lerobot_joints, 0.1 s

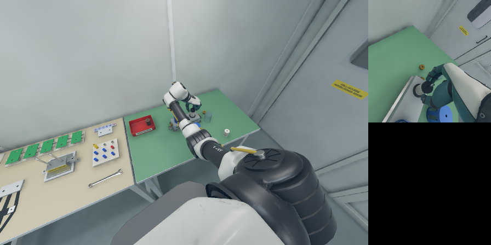R joints 38 11 61 -29 -100 88, 524 -433 116, 0 0 -100, -16 -99 -1, 38, tips 17 21 124, 24 73 125, 6 74 125, -10 42 58, -22 41 52. Torso joints 453. Base. Head -34 50. Camera 56 -47 701, 53 -36 -77, -56 -83 0
{"j1.pos": 37.6, "j2.pos": 11.0, "j3.pos": 61.5, "j4.pos": -28.5, "j5.pos": -99.6, "j6.pos": 87.6, "grip.pos": 39, "thumb_x.pos": 16.6, "thumb_y.pos": 21.1, "thumb_z.pos": 124.3, "index_x.pos": 24.1, "index_y.pos": 72.9, "index_z.pos": 124.9, "middle_x.pos": 5.7, "middle_y.pos": 74.3, "middle_z.pos": 124.8, "ring_x.pos": -10.4, "ring_y.pos": 41.9, "ring_z.pos": 58.1, "little_x.pos": -22.1, "little_y.pos": 41.1, "little_z.pos": 52.4, "t1.pos": 452.7, "forward.pos": 0.0, "left.pos": 0.0, "turn_left.pos": 0.0, "pan.pos": -34.2, "tilt.pos": 50.1}

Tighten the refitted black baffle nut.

{"j1.pos": 27.8, "j2.pos": 14.1, "j3.pos": 77.4, "j4.pos": -21.0, "j5.pos": -89.6, "j6.pos": 62.8, "grip.pos": 41, "thumb_x.pos": 15.4, "thumb_y.pos": 19.9, "thumb_z.pos": 124.3, "index_x.pos": 23.8, "index_y.pos": 74.4, "index_z.pos": 124.7, "middle_x.pos": 5.8, "middle_y.pos": 73.5, "middle_z.pos": 125.3, "ring_x.pos": -10.4, "ring_y.pos": 40.9, "ring_z.pos": 64.1, "little_x.pos": -21.1, "little_y.pos": 39.1, "little_z.pos": 57.4, "t1.pos": 452.7, "forward.pos": 0.1, "left.pos": -0.2, "turn_left.pos": 0.0, "pan.pos": -34.2, "tilt.pos": 50.1}
